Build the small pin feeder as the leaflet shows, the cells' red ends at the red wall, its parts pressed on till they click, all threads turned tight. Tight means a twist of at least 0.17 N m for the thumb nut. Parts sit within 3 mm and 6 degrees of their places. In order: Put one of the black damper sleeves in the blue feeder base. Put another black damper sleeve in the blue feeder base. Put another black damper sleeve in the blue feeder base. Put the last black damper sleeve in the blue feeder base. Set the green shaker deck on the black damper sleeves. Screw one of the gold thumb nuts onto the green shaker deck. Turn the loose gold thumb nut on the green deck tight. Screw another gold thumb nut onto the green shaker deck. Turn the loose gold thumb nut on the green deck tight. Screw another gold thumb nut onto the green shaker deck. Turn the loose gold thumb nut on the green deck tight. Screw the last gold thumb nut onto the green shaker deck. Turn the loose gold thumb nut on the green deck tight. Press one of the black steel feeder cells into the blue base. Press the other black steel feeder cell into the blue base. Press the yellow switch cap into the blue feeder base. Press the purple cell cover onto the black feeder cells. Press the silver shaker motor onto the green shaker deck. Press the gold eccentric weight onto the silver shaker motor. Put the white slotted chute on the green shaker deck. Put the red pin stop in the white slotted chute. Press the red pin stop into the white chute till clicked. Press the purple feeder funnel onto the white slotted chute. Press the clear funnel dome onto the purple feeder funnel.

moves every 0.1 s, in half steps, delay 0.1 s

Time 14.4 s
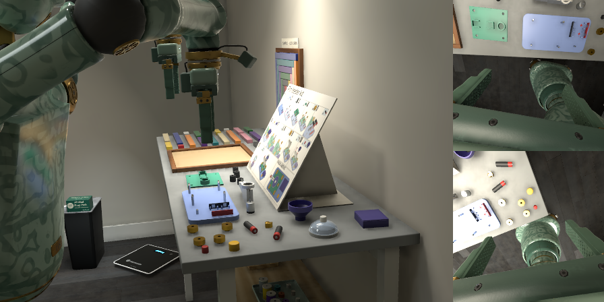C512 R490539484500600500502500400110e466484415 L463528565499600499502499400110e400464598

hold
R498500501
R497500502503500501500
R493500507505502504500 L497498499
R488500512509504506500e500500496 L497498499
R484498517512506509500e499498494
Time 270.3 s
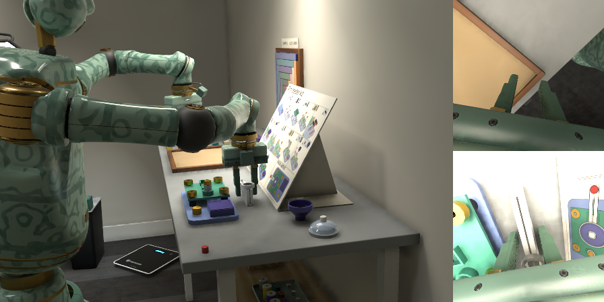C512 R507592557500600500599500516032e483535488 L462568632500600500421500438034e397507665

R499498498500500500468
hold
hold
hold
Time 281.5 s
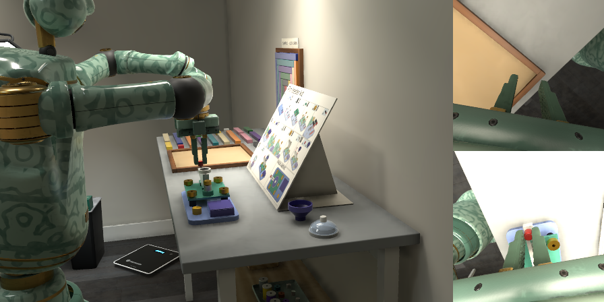C512 R476577580500600500598500518012e477523507 L462568632500600500421500438034e397507665

hold
R499498498
hold
R499502498
R500504500
R500504500
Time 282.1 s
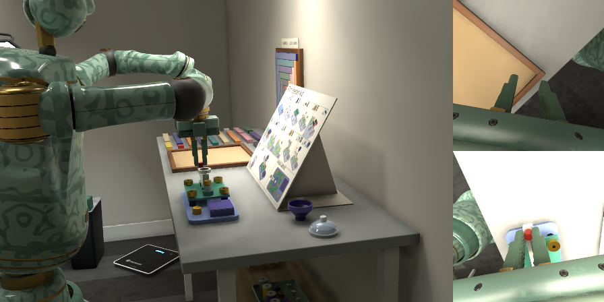C512 R476578579500600500598500518012e477523507 L462568632500600500421500438034e397507665

hold
hold
hold
R499498498500500500540
R499498498500500500540
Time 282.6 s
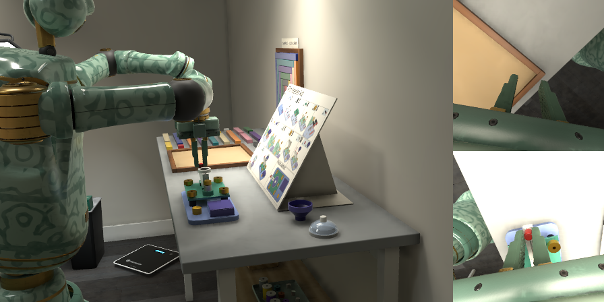C512 R476578580500600500598500518012e477523507 L462568632500600500421500438034e397507665

R498500501500500500540
R498500501500500500540
R499498498500500500536
R499498498
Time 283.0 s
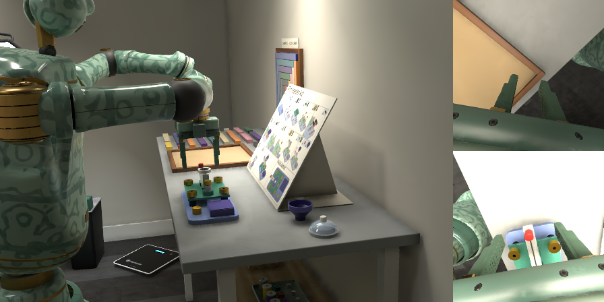C512 R476578580500600500598500518100e477523507 L462568632500600500421500438034e397507665

hold
hold
R500490500
R500472500
